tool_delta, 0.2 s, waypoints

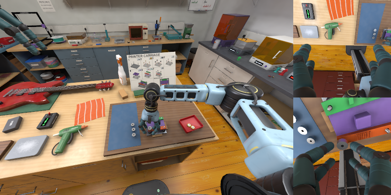R 15 490 246, -4 96 -28, 99 0 -14, 28, tips 19 -22 131, 19 22 131, -19 22 131, -19 -22 131. L -372 96 282, 0 100 0, 98 0 17, 112, tips 19 66 131, 19 -66 131, -19 -66 131, -19 66 131. Base. Head -10 45. Camera 1447, 0 71 70, 100 0 0

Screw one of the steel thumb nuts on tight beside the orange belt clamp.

R503510499479500429499t500500500i500500500m500500500r500500500 B500500500
